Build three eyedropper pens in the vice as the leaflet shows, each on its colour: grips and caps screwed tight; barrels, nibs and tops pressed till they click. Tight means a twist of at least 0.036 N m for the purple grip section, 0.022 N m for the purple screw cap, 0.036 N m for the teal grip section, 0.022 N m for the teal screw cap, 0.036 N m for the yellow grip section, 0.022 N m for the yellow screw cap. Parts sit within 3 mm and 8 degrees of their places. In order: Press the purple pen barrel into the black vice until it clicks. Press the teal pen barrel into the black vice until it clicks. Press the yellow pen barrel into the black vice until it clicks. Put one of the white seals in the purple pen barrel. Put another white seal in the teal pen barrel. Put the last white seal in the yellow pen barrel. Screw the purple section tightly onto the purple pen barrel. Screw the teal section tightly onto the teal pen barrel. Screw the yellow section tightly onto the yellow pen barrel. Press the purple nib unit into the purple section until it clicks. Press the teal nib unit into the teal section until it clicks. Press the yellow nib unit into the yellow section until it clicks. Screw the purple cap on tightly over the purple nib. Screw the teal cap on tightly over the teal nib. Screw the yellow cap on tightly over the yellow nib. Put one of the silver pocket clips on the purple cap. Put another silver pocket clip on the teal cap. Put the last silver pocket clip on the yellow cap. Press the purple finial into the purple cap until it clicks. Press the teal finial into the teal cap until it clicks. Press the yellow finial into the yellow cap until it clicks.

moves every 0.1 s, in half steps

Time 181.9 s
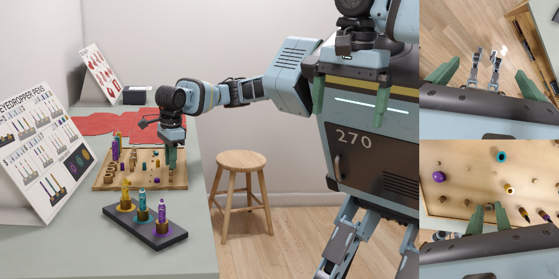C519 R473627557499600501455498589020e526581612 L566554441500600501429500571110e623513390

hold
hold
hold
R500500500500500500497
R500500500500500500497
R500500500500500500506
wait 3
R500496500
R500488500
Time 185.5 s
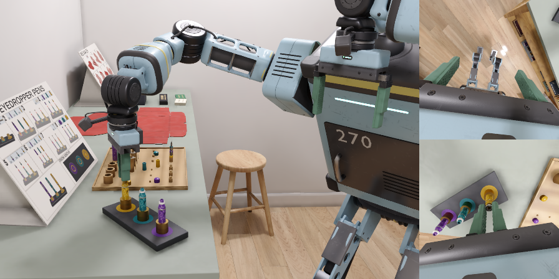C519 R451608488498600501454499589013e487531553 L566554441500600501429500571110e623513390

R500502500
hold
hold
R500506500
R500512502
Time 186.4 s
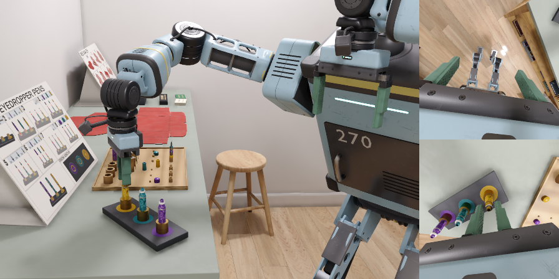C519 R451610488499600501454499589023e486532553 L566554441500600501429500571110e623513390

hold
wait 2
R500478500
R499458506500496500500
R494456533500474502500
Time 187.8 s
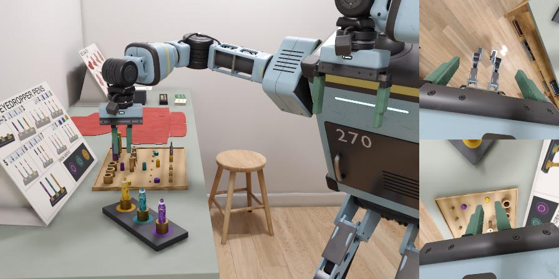C519 R443603523498600499404498473023e493540581 L566554441500600501429500571110e623513390

R483512575502404500500
R483512573502406502500
R483512573500406502500
R483516573500406502500
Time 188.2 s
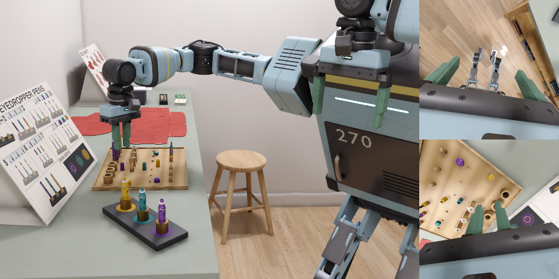C519 R439606540499600499445499417023e497547590 L566554441500600501429500571110e623513390

R483520573502406502500
R484536568502420500500
R485554560502442500500
R491560539502466502500
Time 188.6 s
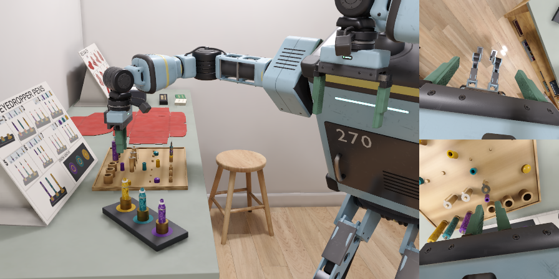C519 R436615554500600501494501400023e501552596 L566554441500600501429500571110e623513390

R496552515500486502500
R498534502
R500514500
hold
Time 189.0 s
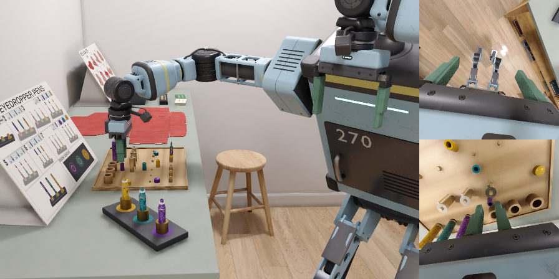C519 R436621555499600501498501400023e501553596 L566554441500600501429500571110e623513390

hold
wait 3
R500500498
hold
hold
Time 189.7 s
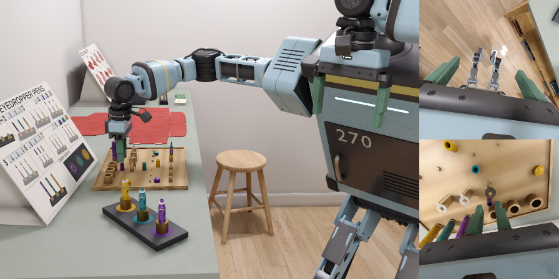C519 R436621555499600501498501400023e501553596 L566554441500600501429500571110e623513390

R500520498502500498500
R500536496
R500532498
R500520500
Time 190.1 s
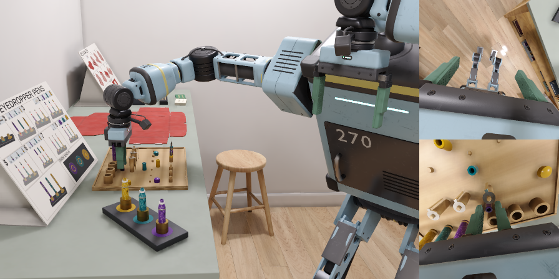C519 R436627554500600501498501400023e499552593 L566554441500600501429500571110e623513390

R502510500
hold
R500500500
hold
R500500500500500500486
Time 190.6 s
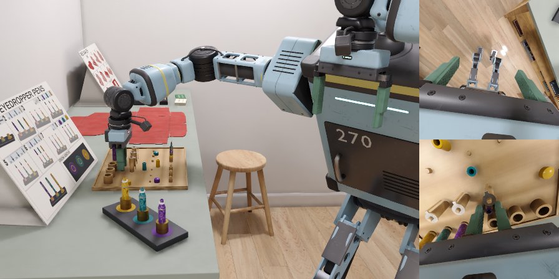C519 R436628554500600501498501400023e499552593 L566554441500600501429500571110e623513390

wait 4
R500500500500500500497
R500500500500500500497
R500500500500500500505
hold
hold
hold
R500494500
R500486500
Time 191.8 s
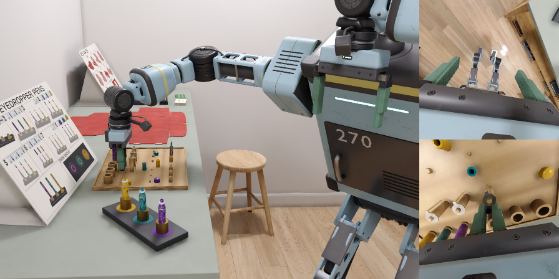C519 R436628554500600501498501400012e499552593 L566554441500600501429500571110e623513390

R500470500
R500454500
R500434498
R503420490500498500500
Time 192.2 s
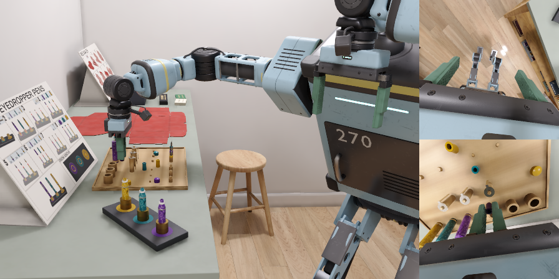C519 R436618554500600501497501400013e500552595 L566554441500600501429500571110e623513390

R517428462502490500500
R532446430502482500500
R541464406502470498500e481472474
R546478398500460498500
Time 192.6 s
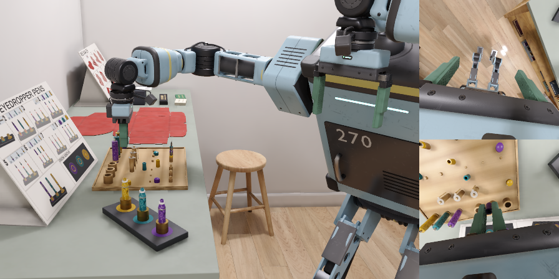C519 R442605540499600502511502401012e498548592 L566554441500600501429500571110e623513390

R550486395500456498500
R548488395498456500500
R547488393498456500500
R547488393500454500500
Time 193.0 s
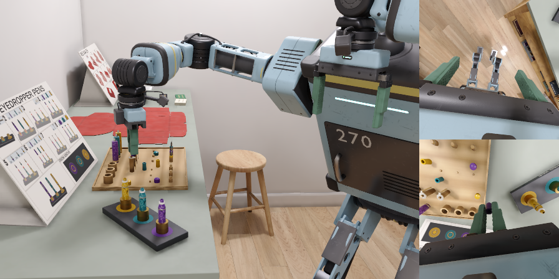C519 R452602517499600502544502410012e493539581 L566554441500600501429500571110e623513390

R547488393500454498500e475466425
R547488393500454498500e479472424
R547488393498456500500
R547488391498456500500
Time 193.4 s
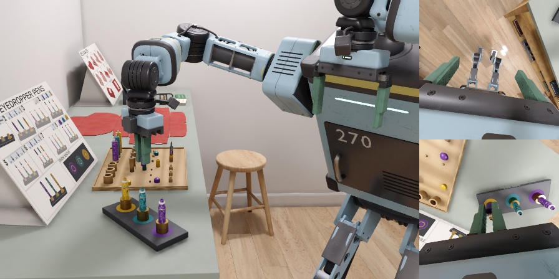C519 R463600493499600502572502431012e488532564 L566554441500600501429500571110e623513390

R545490394500454500500
R545492394500456500500
R544502398498464500500
R539516409498474498500
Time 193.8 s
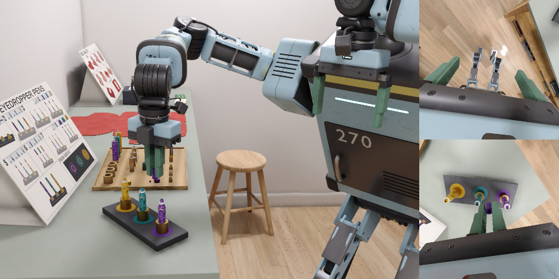C519 R473599469499600502590502457012e487527543 L566554441500600501429500571110e623513390

R525530441500486500500
R513534472500494500500e495524476
R503522494e494522499
R498508500
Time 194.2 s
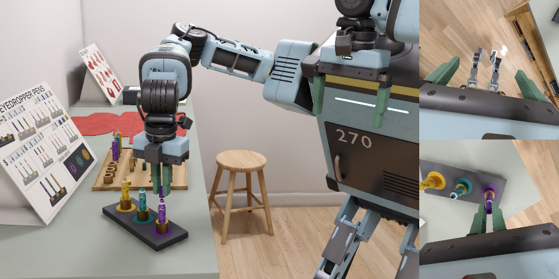C519 R477605461499600502593501464012e487531535 L566554441500600501429500571110e623513390

hold
hold
hold
hold
hold
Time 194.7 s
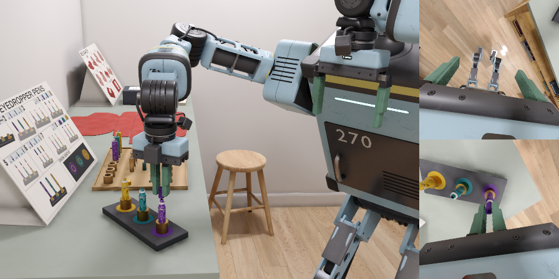C519 R477605460499600502593501464012e487531534 L566554441500600501429500571110e623513390

hold
R502502500
R502502498
R502502498
R502504498
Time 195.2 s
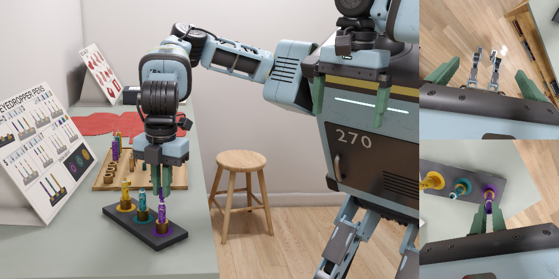C519 R477605460499600502593501464012e487531534 L566554441500600501429500571110e623513390

R500508500
R500510500500504500500
R500506500500522502500
R500502500500546502500
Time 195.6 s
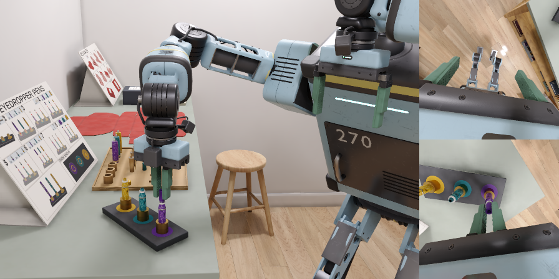C519 R477606460499600502588502453012e487531534 L566554441500600501429500571110e623513390

R500504500500574500500
R500504500500596500500
R500504500500606502500
R500504500500608502500
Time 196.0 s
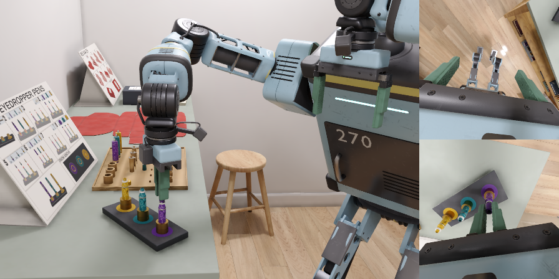C519 R477606460499600502536502407012e488529533 L566554441500600501429500571110e623513390

R500504500500608502500e503492496
R500504500500608502500
R500504500500606502500
R500504500500606502500
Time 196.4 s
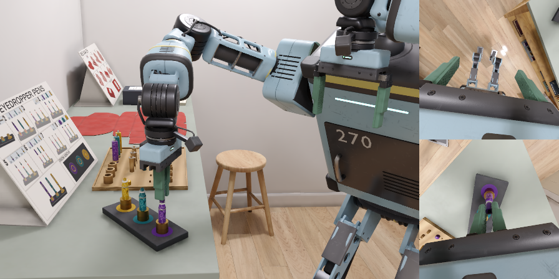C519 R477606460499600502457501410012e489526532 L566554441500600501429500571110e623513390

R500504500500608500500e498504500
R500504500500608500500
R498504500500608502500
R500504500500606502500e500500500
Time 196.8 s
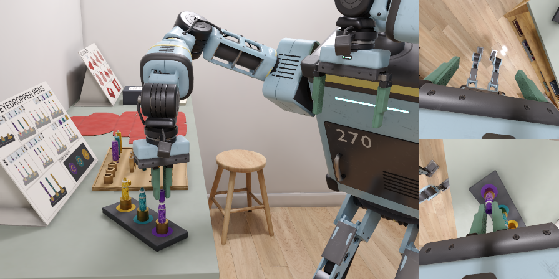C519 R477606460499600502405499469012e489525531 L566554441500600501429500571110e623513390

R500504500500606502500e497508506
R498504500498606500500
R498504500498606500500e500500500
R500504500500608502500e498504502
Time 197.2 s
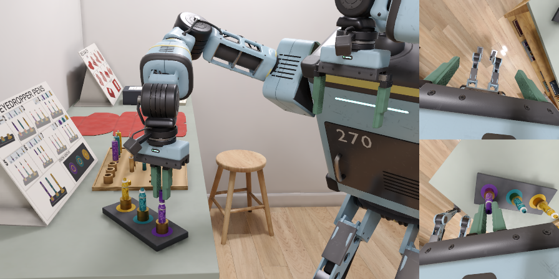C519 R477606460499600501412498547012e489525532 L566554441500600501429500571110e623513390

R500504500500608502500
R500504500500606502500e499504504
R500504500500606502500
R498504500500608500500e502496500
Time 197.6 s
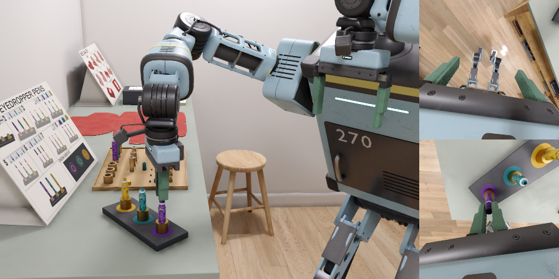C519 R477606460499600502474498596012e489525531 L566554441500600501429500571110e623513390

R500504500500608500500e496510500
R500504502500606502500
R500504502498606502500e500498502
R500504502500608502500e497508504
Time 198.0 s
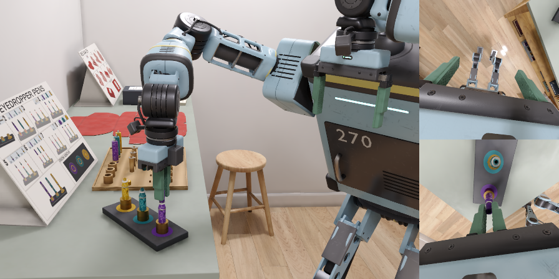C519 R477606460499600501552500586012e489525532 L566554441500600501429500571110e623513390

R500504500500608502500
R498504500500604500500e501498496
R500504500500584500500e496510502
R500504500500560502500
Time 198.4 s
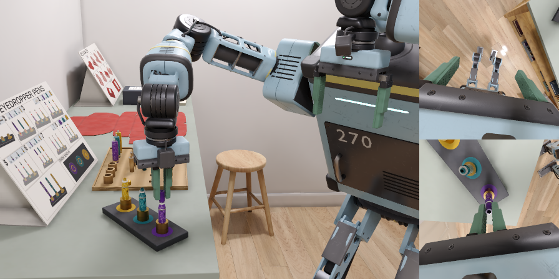C519 R477607460499600502595501533012e488526532 L566554441500600501429500571110e623513390

R500502502500532500500
R500502502500510500500
hold
hold
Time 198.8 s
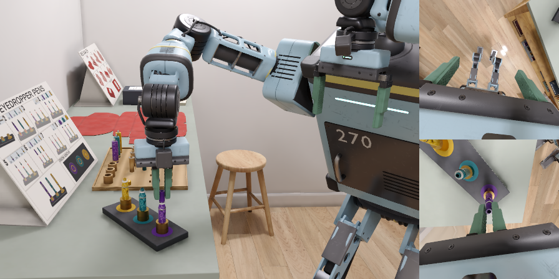C519 R477607460499600502597501524012e489526532 L566554441500600501429500571110e623513390

R500502500500478500510
R500502500500452500507
R500502500500424498500e493518507
R500500500500404498500
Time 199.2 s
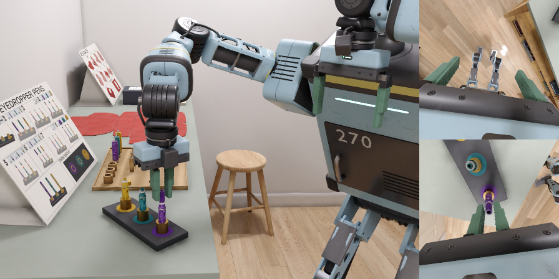C519 R477607460499600501578500563019e488528533 L566554441500600501429500571110e623513390

R498500500498396498500
R500500500500394498500
R500500500500392498500
R500500500500392498500
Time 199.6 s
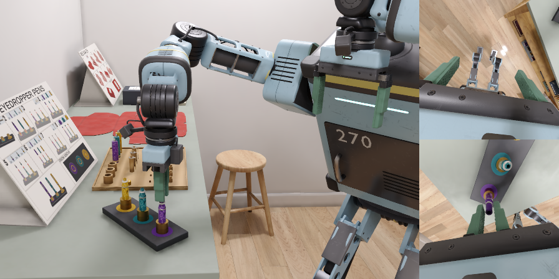C519 R477607460500600501508499600019e487531534 L566554441500600501429500571110e623513390

R500500500500394498500e494518503
R500500500500394500500
R500500500500394500500
R500500500502392498500
